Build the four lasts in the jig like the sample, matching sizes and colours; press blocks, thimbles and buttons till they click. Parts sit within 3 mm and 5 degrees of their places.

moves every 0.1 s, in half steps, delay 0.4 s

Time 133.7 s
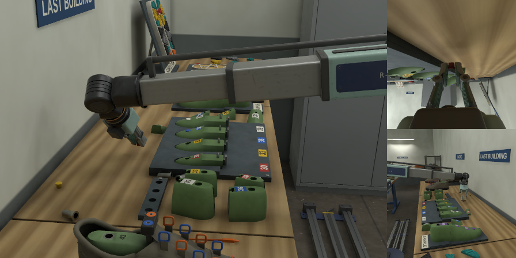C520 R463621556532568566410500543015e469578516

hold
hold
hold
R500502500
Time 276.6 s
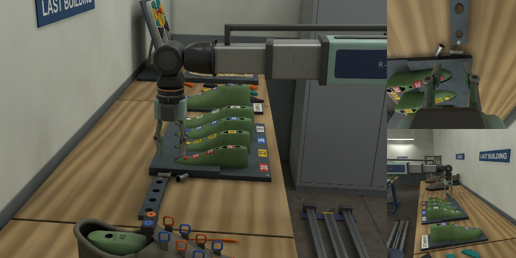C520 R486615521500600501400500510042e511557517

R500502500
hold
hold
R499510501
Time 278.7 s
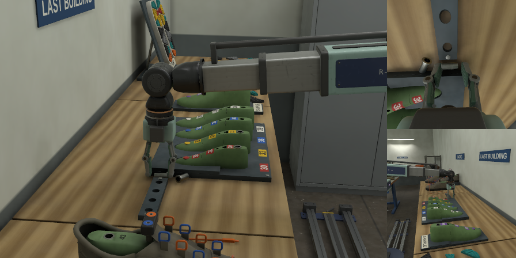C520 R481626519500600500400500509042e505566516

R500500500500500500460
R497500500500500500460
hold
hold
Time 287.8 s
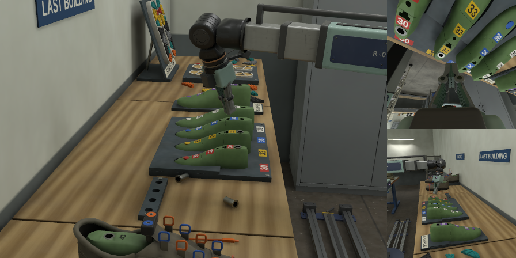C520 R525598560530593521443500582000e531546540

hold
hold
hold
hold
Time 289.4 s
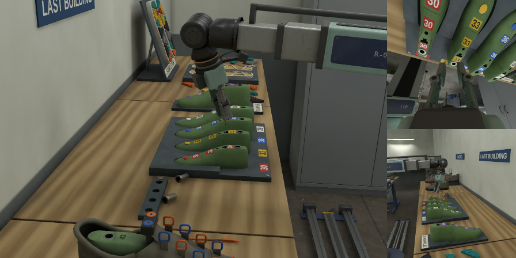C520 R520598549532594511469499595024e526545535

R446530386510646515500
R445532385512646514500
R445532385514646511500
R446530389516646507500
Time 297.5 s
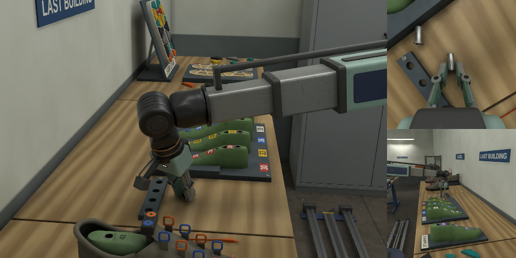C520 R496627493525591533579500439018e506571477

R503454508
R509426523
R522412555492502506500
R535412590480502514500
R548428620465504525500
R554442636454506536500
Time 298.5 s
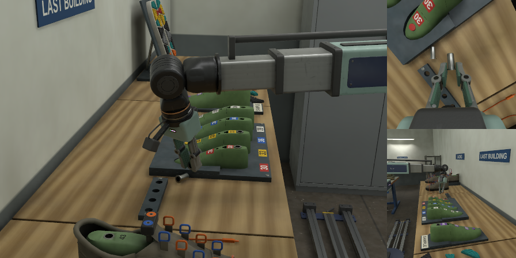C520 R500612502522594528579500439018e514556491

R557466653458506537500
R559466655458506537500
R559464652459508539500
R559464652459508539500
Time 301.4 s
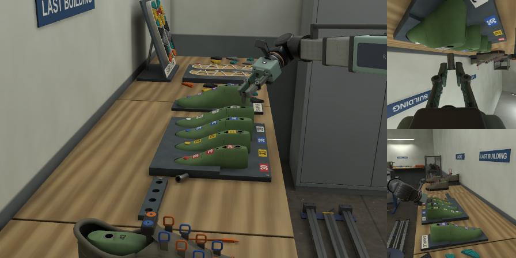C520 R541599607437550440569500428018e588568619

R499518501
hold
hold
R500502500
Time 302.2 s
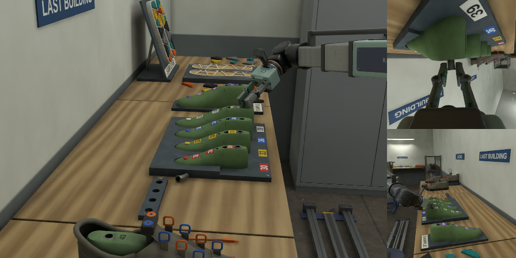C520 R541605607439550439569496428018e587573620

hold
hold
hold
hold
hold
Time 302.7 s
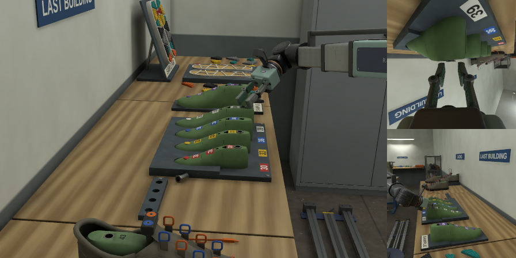C520 R541605607439550439569496428032e587573620

R500492500
R500486500501498499468
R497480497517492486500
R494480494535486467500
R494484492563478447500
R496490493584472431500
R496492496599468427500
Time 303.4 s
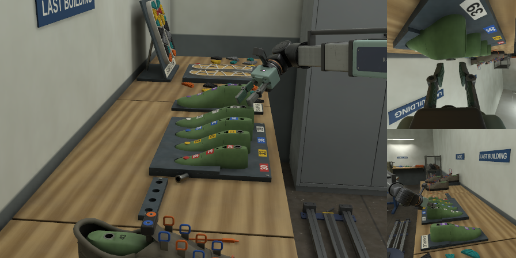C520 R541604607439550439569496428032e587572620

R496494499602468429500
R497506500588472444500
R497520500566480461500
R497538500539488477500
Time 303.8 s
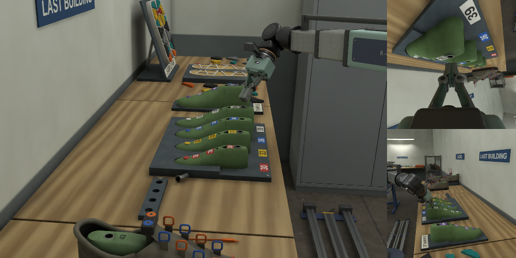C520 R540602606459577450575497434000e576557613

R499548501
R500544500
R500532500
R500528500
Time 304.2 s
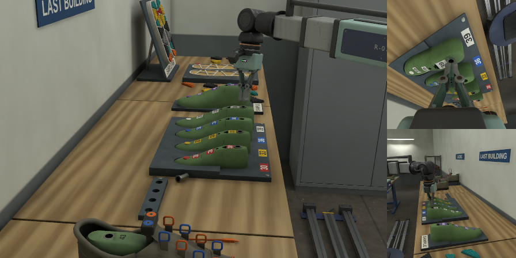C520 R539603605494599490584500446000e559547593

hold
hold
hold
R500504500
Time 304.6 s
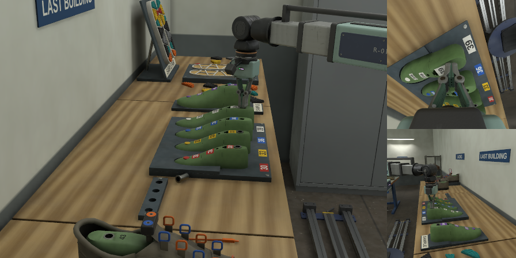C520 R539607605499600499586500448000e557551588

R497482494
R485466469
R468452435500500500528
R451460396507502496500
R436480371514506491500
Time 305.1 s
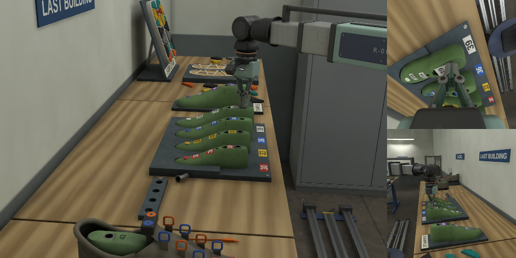C520 R539607605500600499586500448000e557551588

R426498352517508488500
R422508345517508488500
R422514343515508490500
R422516343514506491500
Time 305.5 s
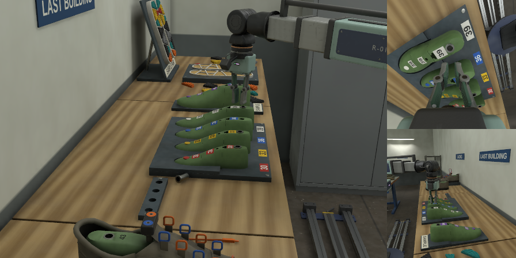C520 R534601595501600501585500448025e554546581

R423516341514506491500
R420516341514506491500
R420516341513506490500
R422516343513506490500
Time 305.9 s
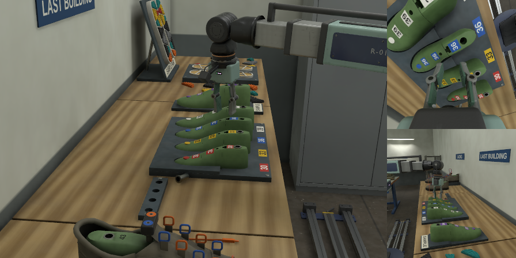C520 R521602572507599510583499444034e541546557

R424518345513508490500
R427520351515508490500
R436524368513508490500
R445528388510506493500
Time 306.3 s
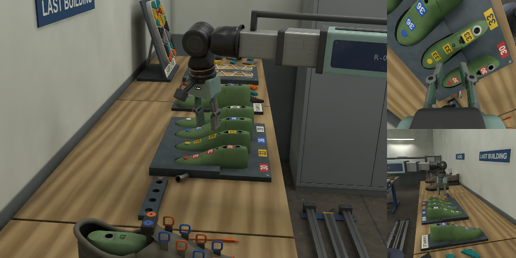C520 R509605547513598518581500442034e527549533

R456536413
R465544433
R477544455
R488536475
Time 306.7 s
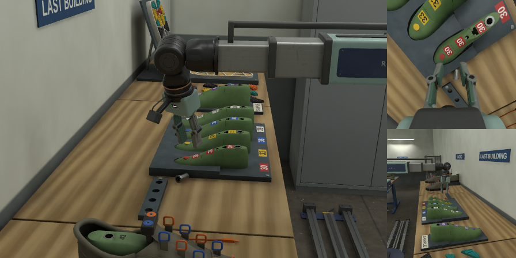C520 R498608524520595524579500438034e513553511

R496522490
hold
hold
hold
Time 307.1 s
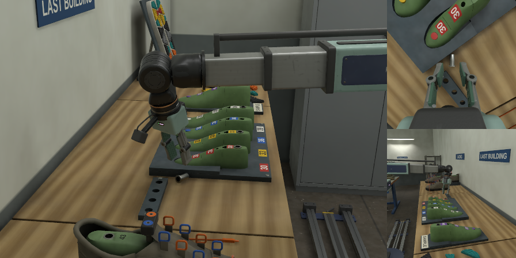C520 R492614514521594526578500437034e505559499

hold
R500504500504502496500
R499512499510506493500
R499536499513508490500
R499556499513508490500
R500560500
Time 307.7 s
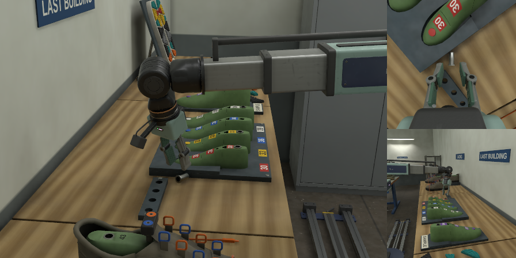C520 R492616513521594526578500437034e505561499

R500548500
R500528500
R501514499500500500466
hold
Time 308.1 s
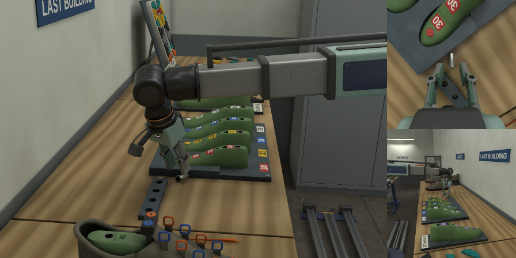C520 R492621513526592530576500435034e502566496

R499502499
hold
hold
hold
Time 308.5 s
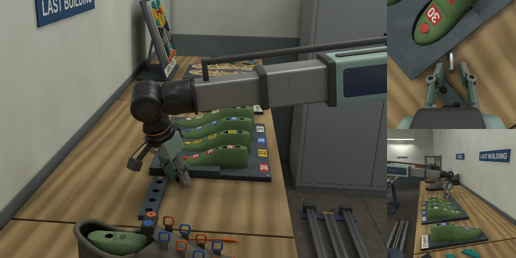C520 R492627513528591531575500434033e501571496

hold
R499494499
R500482500
R506454508
R516426521499500501500
R532412548487502510500
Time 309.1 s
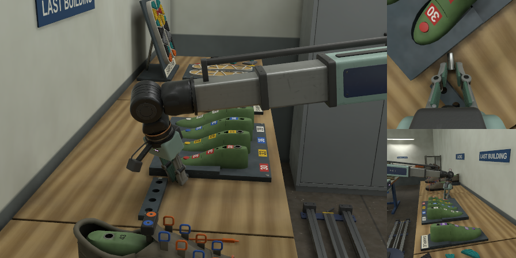C520 R492627513528591531575500434018e500572496

R550412574475502523500
R565426597457502539500
R575438612441504552500
R579448622436504557500
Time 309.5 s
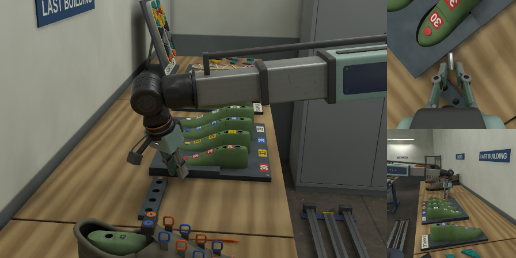C520 R492621514527591531575500434018e501567496

R582452628437504559500
R584454629441504557500
R582454628443504556500
R582454628444504554500
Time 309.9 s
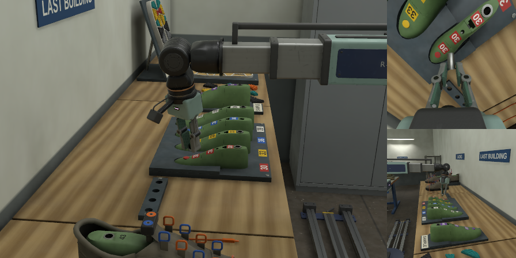C520 R501609527512599512574499433018e519553516

R582456628444504554500
R579458625440504559500
R577460619434504565500
R568468608440504559500
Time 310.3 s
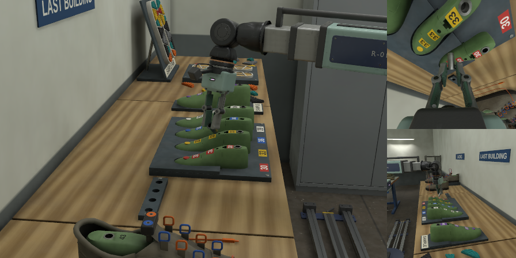C520 R514602547481596478573499432018e547548548

R559480594454504547500
R549500579471504530500
R540522562485502516500
R529534545
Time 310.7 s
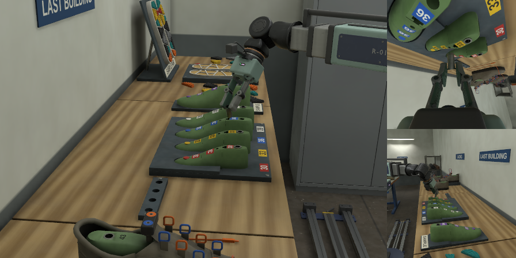C520 R527595566454574451572499430018e571553576

R517534525
R507526513
hold
hold
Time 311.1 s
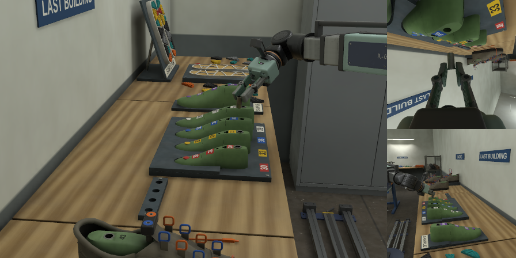C520 R536594580439551439570500429018e584563593

R500502500
hold
hold
R500506500
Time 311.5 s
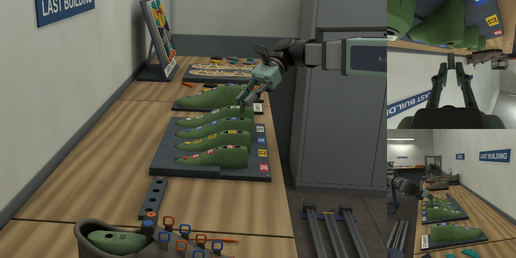C520 R538599583439550439571500429018e586567597

R500512500
R500520500
R500522500
R500524500
R500526500501500499500
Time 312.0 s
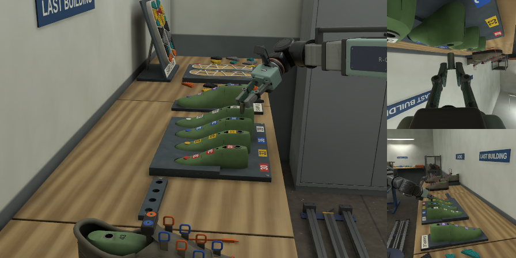C520 R538599583439550439571500429018e586567597

R499528499501500496500
R499526499504498493500
R499520499
hold
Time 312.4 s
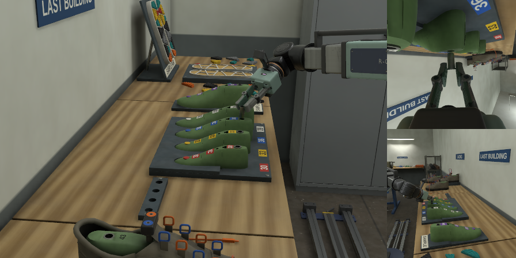C520 R538603583439550439571500429018e586570597

hold
hold
hold
R500498500500500500514
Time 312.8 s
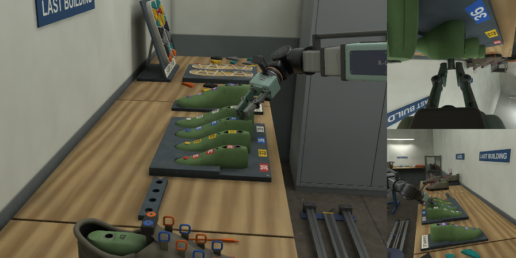C520 R538606583441552439571499430018e585572597

hold
hold
hold
hold
hold
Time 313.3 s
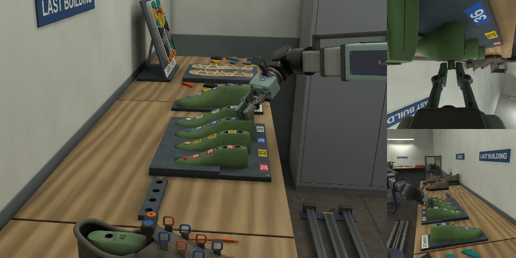C520 R538607583441553439571499430019e584572597

hold
R499492499
R499486499503500497468
R497480497515494484500
R496480496534488468500
R494484494562480448500
R496488493581472434500
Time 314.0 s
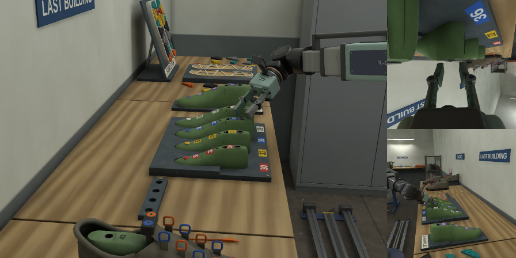C520 R537606583441553439571499430032e584572597

R496492496598468428500
R496496499601468431500
R496506501584474445500
R496522501562482462500
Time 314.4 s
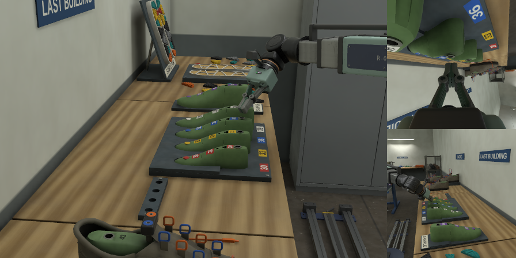C520 R537604582452569445575498433000e578562593

R499538501537490480500
R500546500
R500542500
R500532500
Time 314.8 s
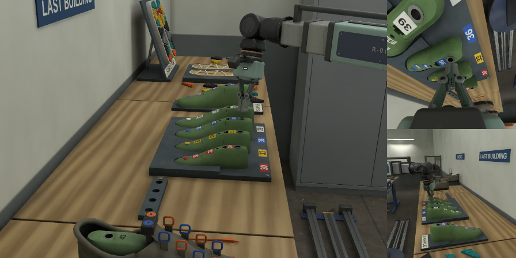C520 R536604581491598484584499446000e560548574

hold
hold
hold
R500502500
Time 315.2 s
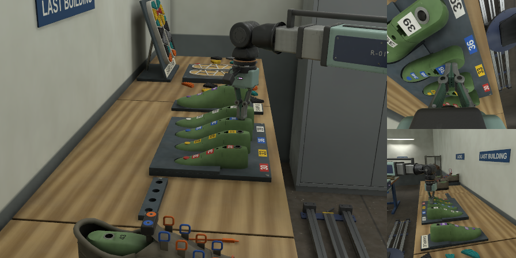C520 R536609581500600499587500450000e556552567

R500474500499500499540
R500432500499500499540
R500390500499500499540
R500364500500500500540
R500364500500500500540
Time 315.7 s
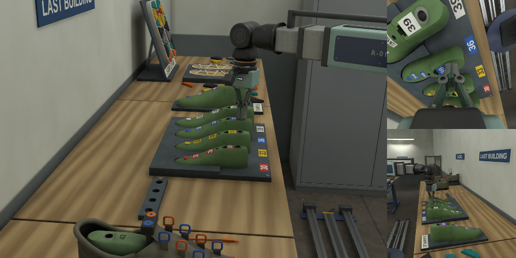C520 R536609581500600500587500450000e556552566

R501390499499500501540
R501424499499500501540
R500460500497500500540
R500480500499500499536
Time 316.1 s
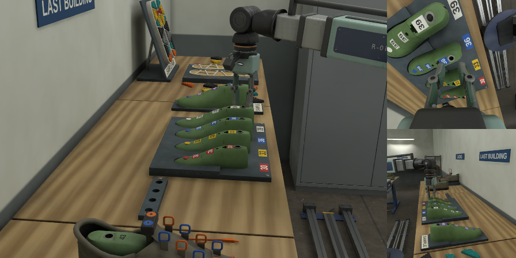C520 R536596581500600500587499450040e555541566

hold
hold
R500500500
hold
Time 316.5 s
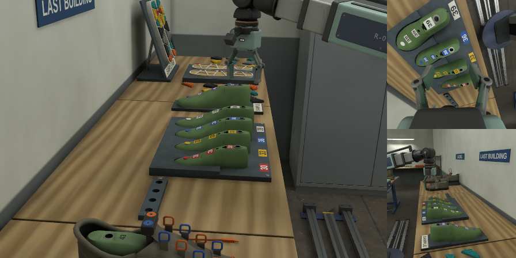C520 R536581581500600499587500450081e555529567

hold
hold
hold
hold
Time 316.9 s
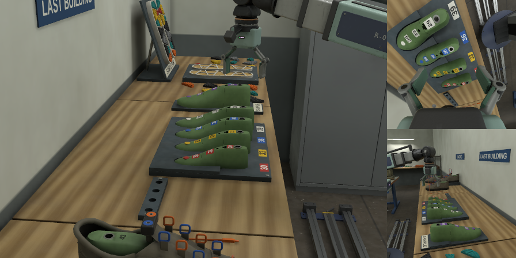C520 R536580581500600499587499450095e555528567

hold
hold
hold
hold
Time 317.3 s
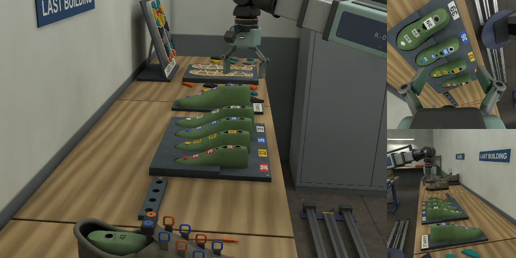C520 R536580581500600499587499450096e555528567

hold
hold
hold
hold
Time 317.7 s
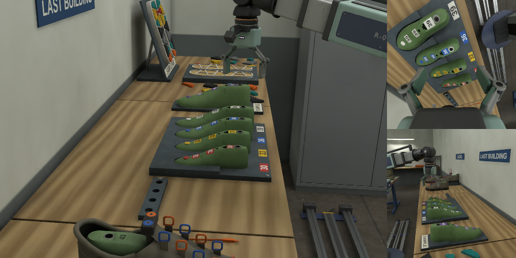C520 R536580581500600499587499450096e555528567

done
